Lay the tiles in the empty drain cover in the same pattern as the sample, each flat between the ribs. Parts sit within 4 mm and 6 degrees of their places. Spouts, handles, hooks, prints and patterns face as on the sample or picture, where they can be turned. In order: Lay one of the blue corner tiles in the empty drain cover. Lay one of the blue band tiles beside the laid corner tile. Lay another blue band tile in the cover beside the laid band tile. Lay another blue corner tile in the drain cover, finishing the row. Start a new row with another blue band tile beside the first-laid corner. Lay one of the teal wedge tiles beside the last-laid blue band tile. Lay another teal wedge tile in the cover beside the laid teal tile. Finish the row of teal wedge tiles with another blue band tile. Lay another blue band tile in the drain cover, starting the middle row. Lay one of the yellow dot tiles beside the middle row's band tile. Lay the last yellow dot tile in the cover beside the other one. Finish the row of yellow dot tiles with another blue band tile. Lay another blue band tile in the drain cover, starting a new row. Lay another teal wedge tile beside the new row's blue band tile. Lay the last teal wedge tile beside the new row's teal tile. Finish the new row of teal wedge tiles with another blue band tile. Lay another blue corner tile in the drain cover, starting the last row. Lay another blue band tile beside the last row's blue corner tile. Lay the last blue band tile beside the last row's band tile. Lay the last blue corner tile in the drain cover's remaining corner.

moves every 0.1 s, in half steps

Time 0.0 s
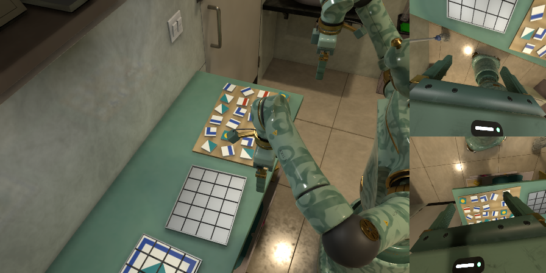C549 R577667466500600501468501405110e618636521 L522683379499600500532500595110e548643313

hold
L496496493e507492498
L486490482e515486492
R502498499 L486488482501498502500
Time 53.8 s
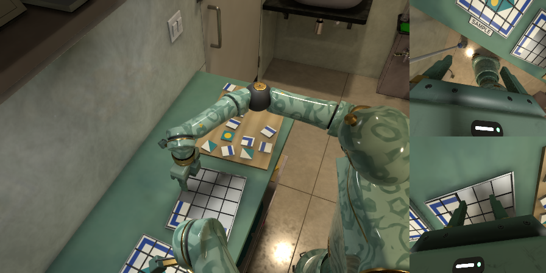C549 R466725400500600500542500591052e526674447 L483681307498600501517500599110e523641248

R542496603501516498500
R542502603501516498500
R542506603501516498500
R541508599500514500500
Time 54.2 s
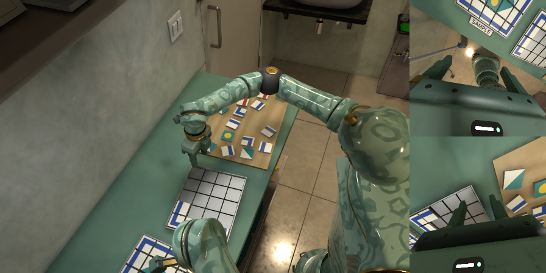C549 R475724426500600500554500584052e537674464 L483681307499600501517500599110e523641248

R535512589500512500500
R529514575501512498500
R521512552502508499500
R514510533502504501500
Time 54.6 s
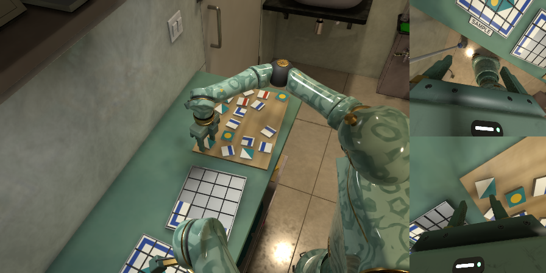C549 R481727441500600500560500580052e547676473 L483681307498600501517500599110e523641248

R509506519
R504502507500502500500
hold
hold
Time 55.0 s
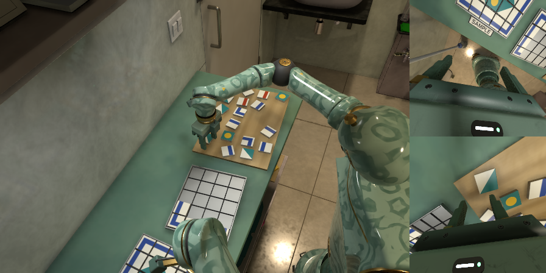C549 R482728445500600500562500579052e549676475 L483681307498600501517500599110e523641248

hold
R502498501
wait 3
R496500522500496500500
R494500542500492500500
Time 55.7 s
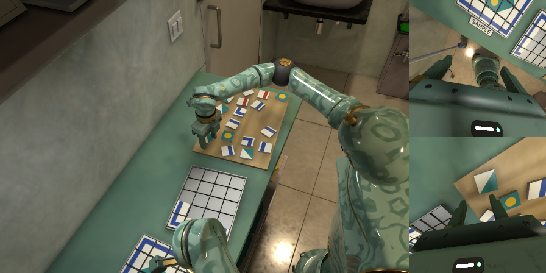C549 R482728446500600500561500579052e549676475 L483681307498600501517500599110e523641248

R493500546500492500500
R495500540500492500500
R497500524
R499498510500498500500
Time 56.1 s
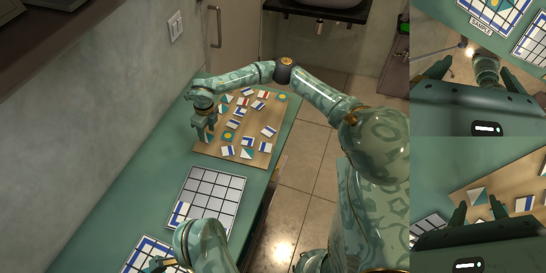C549 R480728454500600500556500583052e550676476 L483681307498600501517500599110e523641248

R499498504
hold
hold
R502500499
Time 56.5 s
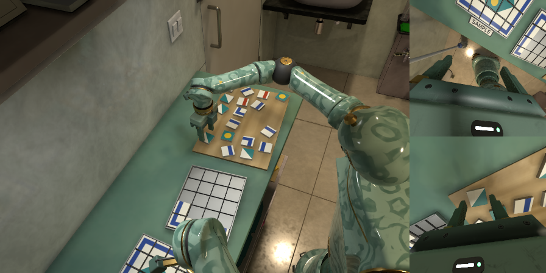C549 R480728455500600500556500583052e550676475 L483681307498600501517500599110e523641248

hold
hold
hold
R501508498
R501516498499500502500
